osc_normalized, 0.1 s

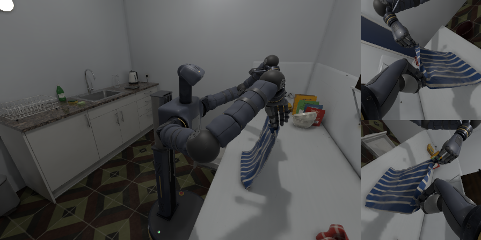R 493 -98 1231, 30 0 -96, 3 100 1, 0, tips 13 40 124, 20 45 124, 5 51 126, -12 47 122, -28 49 109. L 494 144 1257, 29 0 -96, -4 100 -1, 0, tips 15 -42 124, 22 -53 126, 3 -46 125, -12 -47 122, -28 -49 109. Base. Camera 417 -806 1525, -41 82 -41, 90 44 -1

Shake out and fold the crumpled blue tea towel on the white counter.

[0.059, 0.000, -0.050, 0.002, 0.006, -0.001, 1.00, 0.000, 0.000, 0.000, 0.000, 0.000, 0.000, 0.000, 0.000, 0.000, 0.000, 0.000, 0.000, 0.000, 0.000, 0.000, 0.062, 0.000, -0.051, 0.000, 0.000, 0.000, 1.00, 0.000, 0.000, 0.000, 0.000, 0.000, 0.000, 0.000, 0.000, 0.000, 0.000, 0.000, 0.000, 0.000, 0.000, 0.000, 0.000, 0.000, 0.000]
